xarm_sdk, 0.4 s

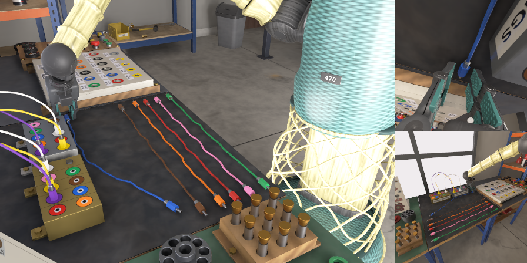R 713 -619 29, -17 -47 -87, 93 -36 1, 31. Base. Camera 1183 324 531, -66 -56 -51, -65 76 0
arm.set_servo_cartesian([712.9, -619.3, 29.1, 179.5, 30.0, 68.9])
arm.set_gripper_position(237)
base.move(0.0, 0.0, 0.0)

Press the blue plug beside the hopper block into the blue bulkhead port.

arm.set_servo_cartesian([712.9, -619.4, 29.3, 179.5, 30.0, 68.9])
arm.set_gripper_position(110)
